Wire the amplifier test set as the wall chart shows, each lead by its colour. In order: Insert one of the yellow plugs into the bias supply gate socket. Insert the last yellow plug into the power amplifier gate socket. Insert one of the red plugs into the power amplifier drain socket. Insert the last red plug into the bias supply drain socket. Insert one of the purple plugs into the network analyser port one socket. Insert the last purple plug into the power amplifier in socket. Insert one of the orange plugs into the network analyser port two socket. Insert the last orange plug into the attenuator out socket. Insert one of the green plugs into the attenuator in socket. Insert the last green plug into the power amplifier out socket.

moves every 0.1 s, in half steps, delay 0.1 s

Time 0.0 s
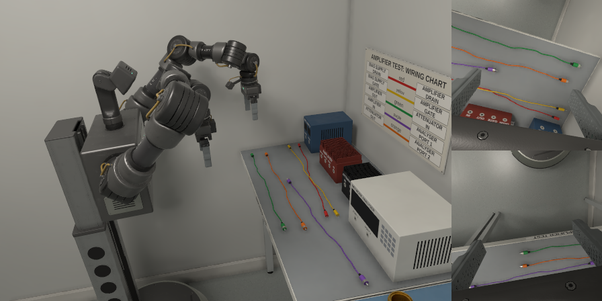C526 R471631504500600500481500598110e468565441 L514633594500600500482500598110e452564613

hold
R500496500 L500496500
R500488500e500488500 L500488500e500488500
R500474500e500474500 L500474500e500474502
R498462500e502462500 L498462500e500460502
R498452500e498456500 L498452500e500456498
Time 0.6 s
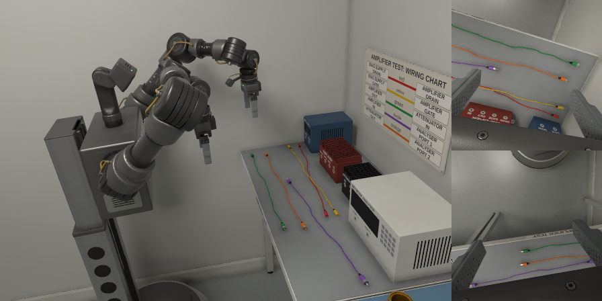C526 R471627504500600500482500598110e468562441 L515629594500600500482500598110e452562613

R500446500e496452501 L500446500e499454492
R500448500e496452501 L500448500e499454492
R500454500e498454500 L500454500e499454496
R500456500e500456500 L500456500e500456500
R500456500e500456500 L500454500e500456500
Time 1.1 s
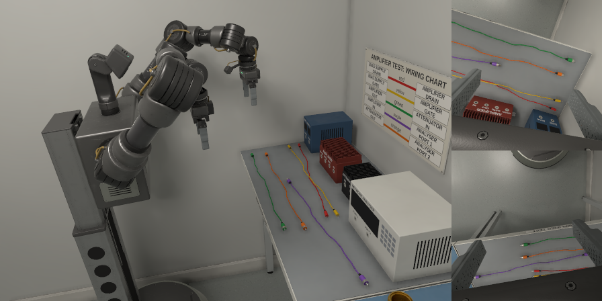C526 R471614504500600500482500598110e467550441 L514616594500600500482500598110e451550612

R498460500e502458500 L500458500e500458502
R498460500e502458500 L500460500e500458502
R500456500e500456500 L500458500e500456502
R500454500e500456500 L500454500e500456500
R500456500e500456500 L498456500e500456502
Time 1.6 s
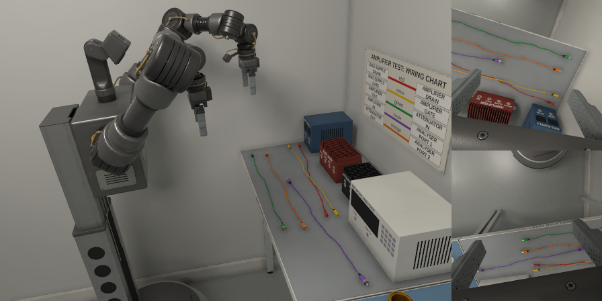C526 R471603504500600500482500598110e468539441 L514605594500600500482500598110e452539612

R500456500e500456500 L498456500e500456500
R500456500e500456500 L500456500e500456500
R500456500e500456500 L500456500e500456500
R500462500e502458500 L500462500e501458504
R500472500e506464499 L500472500e504462510
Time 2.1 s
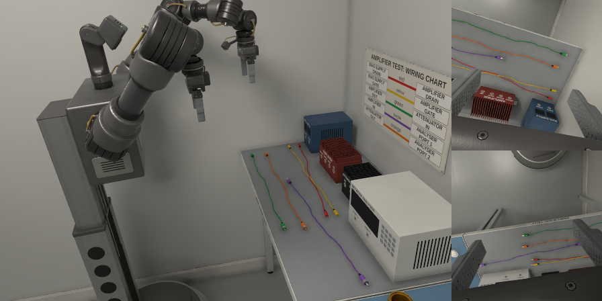C526 R471592504500600500482500598110e468528441 L514594594500600500482500598110e452527612

R500484500e506478499 L500484500e503476508
hold
hold
R500498500
hold
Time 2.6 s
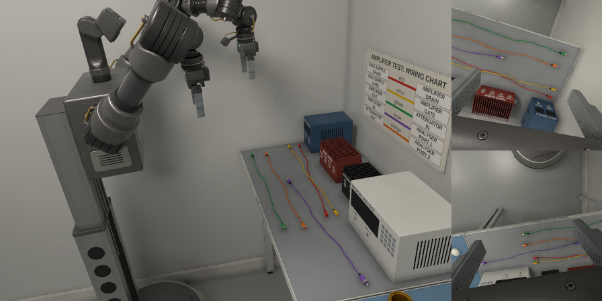C526 R471589504500600500481500598110e468523441 L514591594500600500482500598110e452522613

hold
B500500499
B500500493
B500500483
B500500470
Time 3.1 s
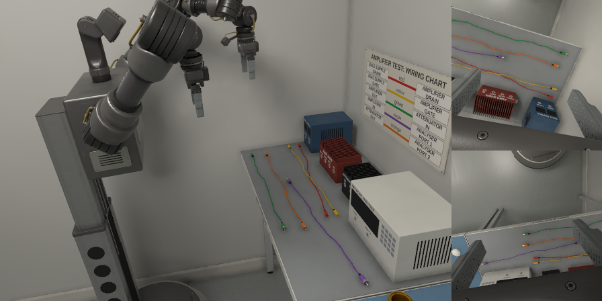C526 R471589504500600500483500598110e468523440 L515591593500600500483500599110e452522613

L501498494 B500500458
B500500448
R497500494 B500500440
B500500432
B500500427
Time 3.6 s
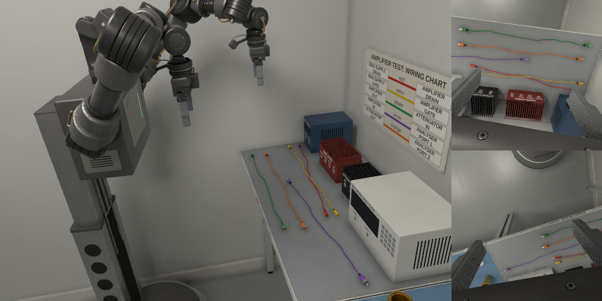C526 R463589487500600500501500600110e451523427 L523591567500600500501500600110e464522600

B500500423
L498500498 B500500420
B500500420
B500500421
B500500425
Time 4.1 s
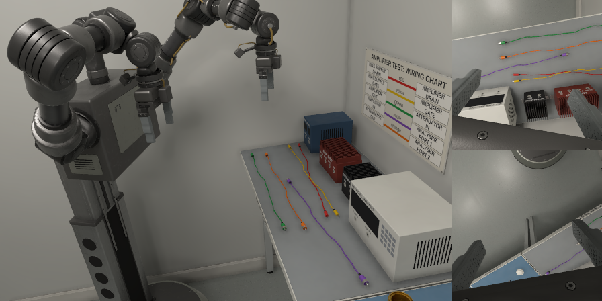C526 R446589465500600500529500596110e418523411 L526591524500600500529500596110e479522573

L500498502 B500500430
B500500437
B500500446
L501500504 B500500455
B500500465
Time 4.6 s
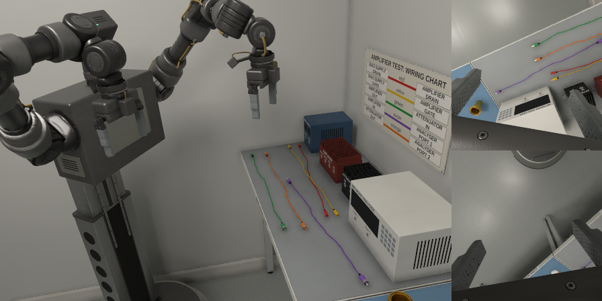C526 R427589452500600500551500586110e386523406 L519591490500600500551500586110e485522547

B500500476
L503500504 B500500489
R505498503 L503500506 B503500497
B512500500
R504500501 B523500500
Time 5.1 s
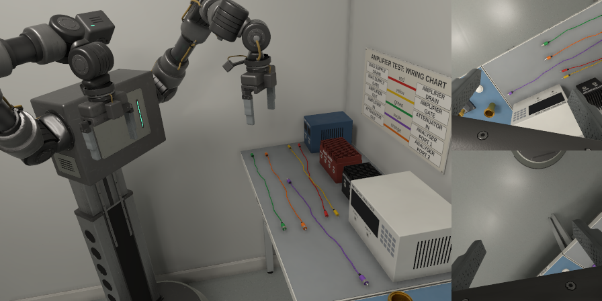C526 R423589449501600500556500583110e376523405 L517591482500600500556500583110e486522539

B534500500
B543500500
B552500500
B559500500
B563500499
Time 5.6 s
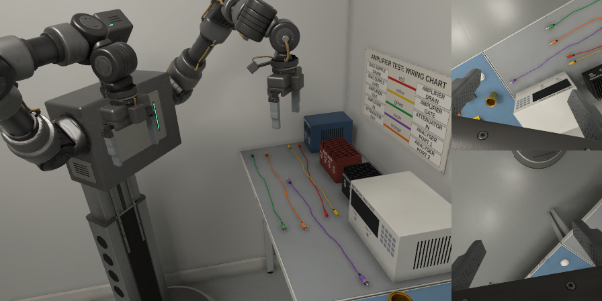C526 R441589436500600500556500583110e392523395 L535591470500600500556500583110e502522529

B567500499
B568500499
B568500499
B566500499
B562500499
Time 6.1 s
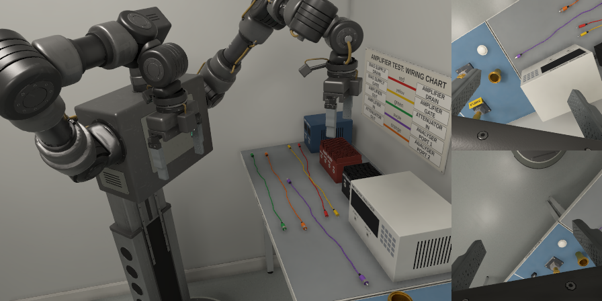C526 R471589416500600500556500583110e421523375 L565591449500600500556500583110e531522509

B556500499
B549500499
B540500500
B530500500
B519500500
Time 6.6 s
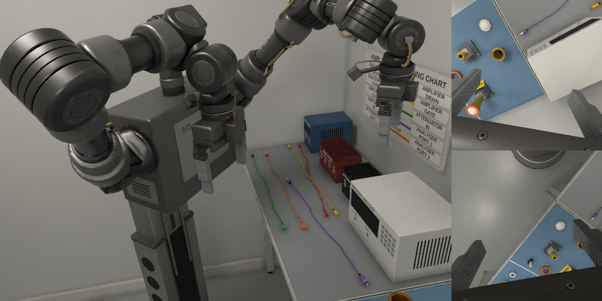C526 R493589401500600500556500583110e444523359 L587591434500600500557500582110e554522493

B509500500
B502500504
B499500511
B499500521
R504500501 B500500530
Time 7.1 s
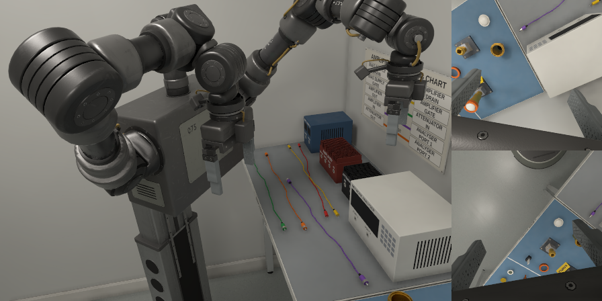C526 R496589400500600500555500584110e450523356 L589591435500600500555500584110e558522491

L506502501 B500500539
L507502503 B500500547
B500500554
R497498505 B500500561
L497498505 B500500566
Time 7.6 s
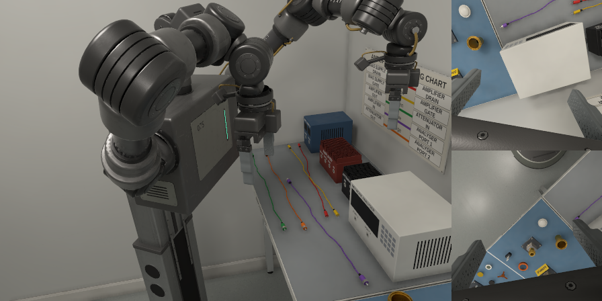C526 R510589409500600500540500592110e469523357 L597591458500600500540500591110e556522507

R500500502 B500500573
B500500577
L502500502 B500500580
B500500582
B500500584
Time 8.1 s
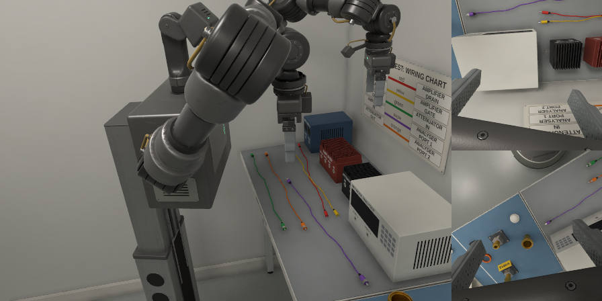C526 R530589428500600500514500599110e503523367 L599591499500600500514500599110e547522534

B500500584
B500500584
B500500582
B500500580
B500500576
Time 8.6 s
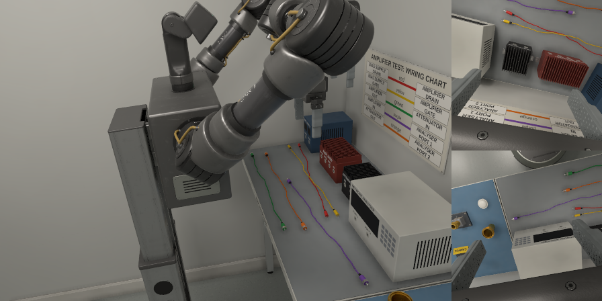C526 R543589454500600500483500598110e537523388 L588591544500600500483500599110e528522561

B500500572
B500500566
B500500559
B500500554
B500500546
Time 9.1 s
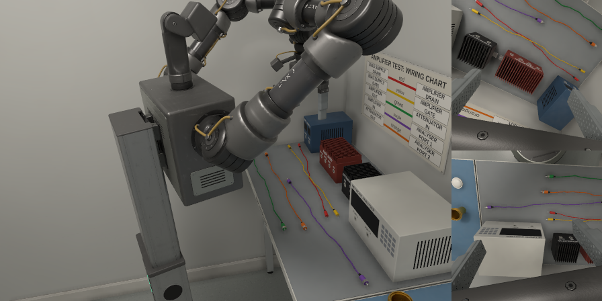C526 R548589478500600500459500591110e559523413 L569591575500600500459500591110e506522578

L502500498 B500500538
B500500529
L501500496 B500500520
R501500496 B500500511
L501500496
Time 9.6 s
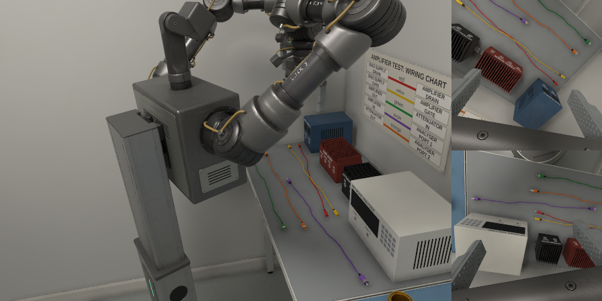C526 R548589489500600500449500586110e568523428 L558591588500600500449500586110e494522584

hold
R500500498
hold
hold
hold
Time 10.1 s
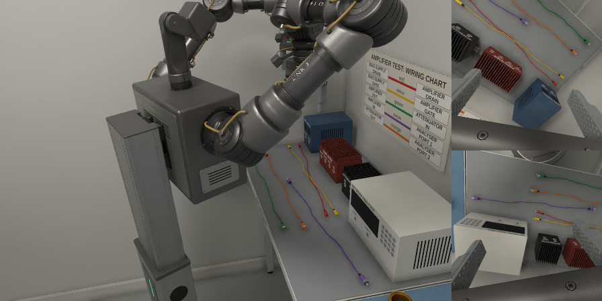C526 R549589489500600500449500586110e568523428 L558591588500600500449500586110e493522584

B504500493
B511500482
B514500476
B510500483
hold
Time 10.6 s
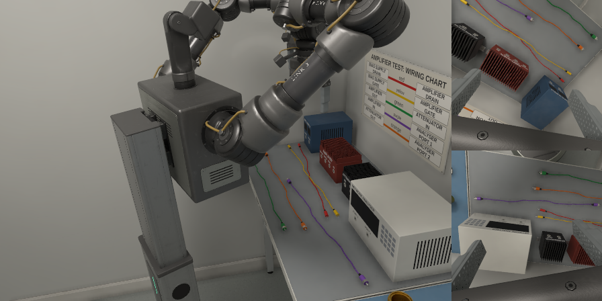C526 R552589486500600500453500588110e569523425 L567591585500600500453500588110e500522584

hold
hold
hold
hold
hold
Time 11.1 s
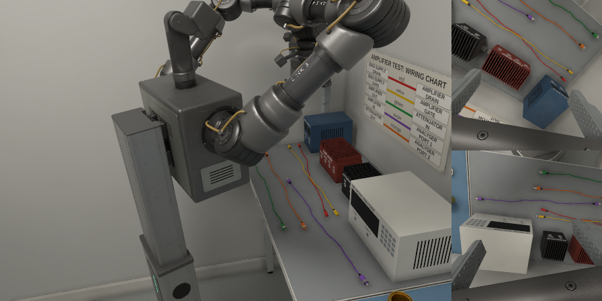C526 R551588486500600500453500588110e569523424 L566590584500600500453500588110e502522584

hold
hold
hold
R497510507500518500480e494494501 L494524515500512502461
R504524511498538502460e488488500 L497554531499524506460
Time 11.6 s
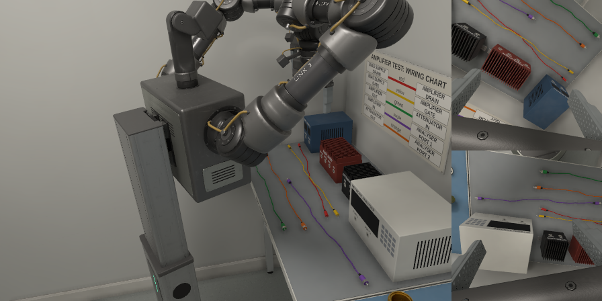C526 R552589486500600500454500589110e569523424 L567591585500600500454500589110e502522584

R511540518499558504460e489488506 L495586552498542513460
R517550526499572506460e507504515 L489604567498554514460
R515556528501582506460e526522522 L480612574501566516460e525552540
R513556526501586506460e537534524 L475612577503570518460e531564537
R510556525503584504500e536536522 L479608579509570517461e534568533
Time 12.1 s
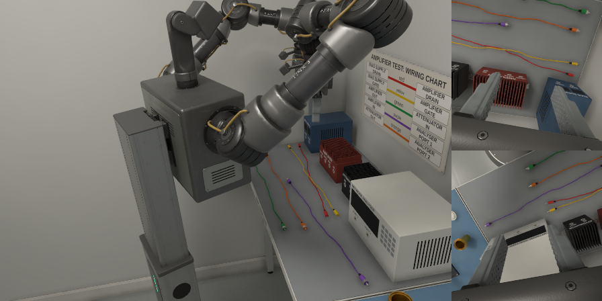C526 R555601491496600500512500599045e570523428 L564615600488599502498497600058e507532592

R512556524503584504500e534538521 L488606581513568514500e531566527
R515556526503586506500e532538519 L488602585516564511500e520566533
R515556528505588505500e530538519 L483602590516562509500e508568547
R513556530505586503500e528536520 L473600590512558508500e493568564
R511556531506586501500 L467598591510556508500e484574572
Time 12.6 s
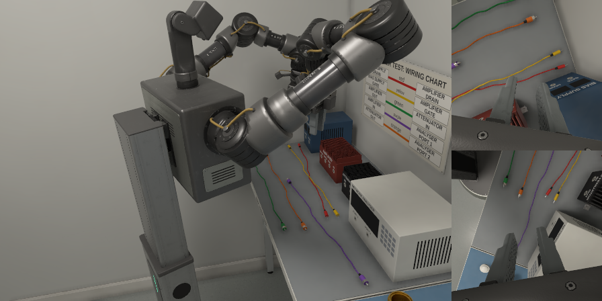C526 R559615498494600507577500564026e578532433 L560642621483596522553490584026e513549601

R513556530506586501500 L476604585508556511500e490584559
R515556530506586501500 L492610574508560513500e503596540
R517558530506586501500 L509620563509562517500e517610517
R519558529506586501500 L523622553511562516500e524616500
R517558530506586499500 L528618544513556516500e523620492
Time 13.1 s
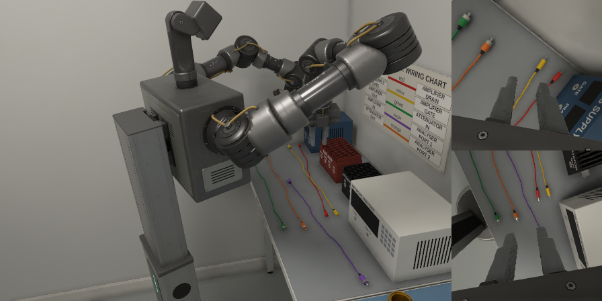C526 R563630506501599513600500493026e584541441 L557671641487593536589495546026e513572614

R515556528506586497500 L528602536512548512500e516612485
R513556526506586497500 L520580523509534507500e508588488
R513556528505586495500 L514556512507522503500e502558489
R513558526505584495500 L511530502504510499500e501532494
R515558526503586495500
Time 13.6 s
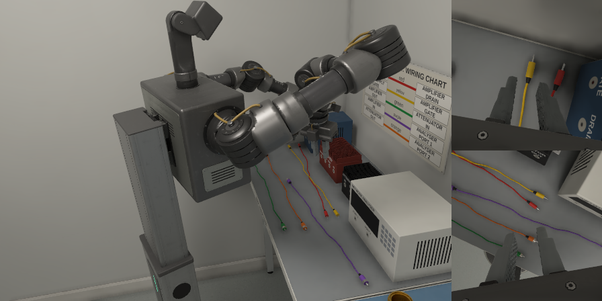C526 R567645513514598512567499426026e586549456 L562693648492588546599501515026e517597611

R515558526503586495500
R514560524503586493500
R512560524501586494500e479536581
R513558526501586494500e470524582
R515556528499586492500e471536578
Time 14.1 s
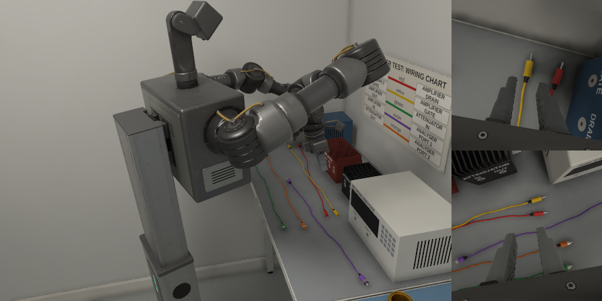C526 R571661520523597499498500400026e584560477 L562693648493588547599500515026e517598610

R515556528499586492500e477552567
R515558526497586494500e476554561
R515558526497586494500e470546560
R515556528497586494500e473556553
R513554530497584496500e479566542
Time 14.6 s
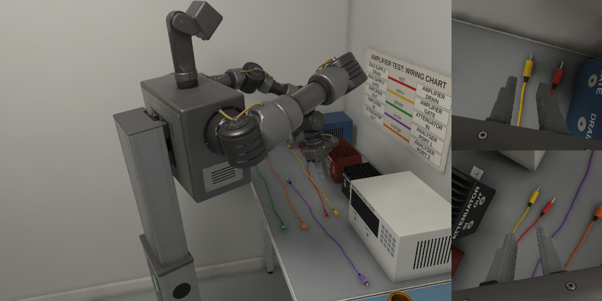C526 R574676527520596479429499430026e577571494 L563693648493588547599500515026e517598610

R513554528497578496500e480572536
R512554524497568496500e477568534
R511546516498550498500
R506538511498534498500
R503524506500518498500
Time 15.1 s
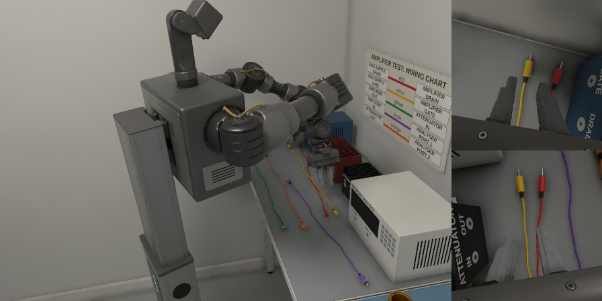C526 R577689533506595468402500481026e571588504 L563693648493588546599500515026e517598610

hold
hold
hold
L498516513
L498534527500502500500e494544499
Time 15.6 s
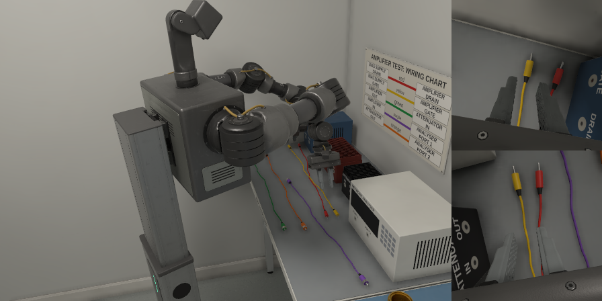C526 R578691534505595468401501487026e570591505 L562693648493588547599500515026e517598610

L498548535e493562493
L496550535500502500500e498564486
L497542521e503552481
L499532506e501538482
L500518500
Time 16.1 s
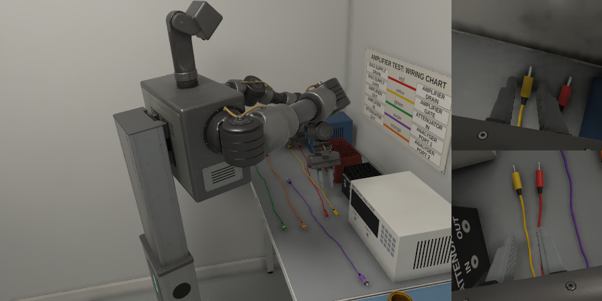C526 R578691534505595468401501486026e570591505 L562704655494588546599500513026e516611607

L500510500
hold
hold
hold
L500504500500500500474
hold
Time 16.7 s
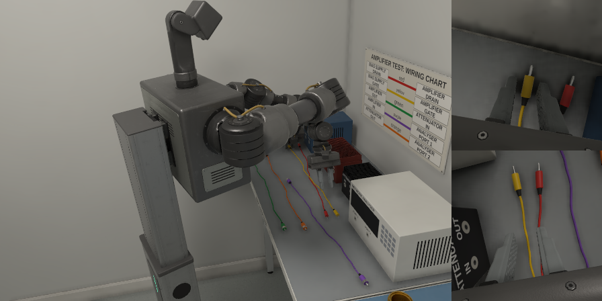C526 R578691533505595468401501486026e570591505 L562706655494588547599500513026e516614605

hold
hold
hold
hold
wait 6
L503480495498510502500
